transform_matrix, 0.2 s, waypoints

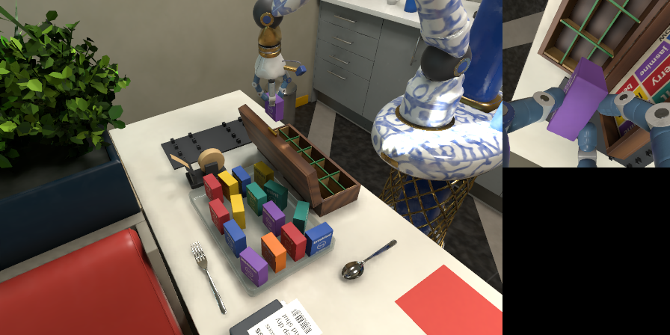R 418 -272 217, -11 -11 -99, 99 0 -11, 29, tips 0 -30 147, 16 10 144, -16 10 144. Base. Camera 885 426 674, -36 -66 -66, -86 51 -4
matrix: -0.007 0.994 -0.113 0.418 0.994 -0.005 -0.107 -0.272 -0.107 -0.113 -0.988 0.217; gripper: 0.029; thumb: 0.000 -0.030 0.147; index: 0.016 0.010 0.144; middle: -0.016 0.010 0.144
base: 0.000 0.000 0.000

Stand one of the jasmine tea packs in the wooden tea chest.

matrix: 0.038 0.999 -0.032 0.419 0.990 -0.042 -0.135 -0.275 -0.136 -0.026 -0.990 0.169; gripper: 0.014; thumb: 0.000 -0.014 0.141; index: 0.018 0.002 0.143; middle: -0.018 0.002 0.143
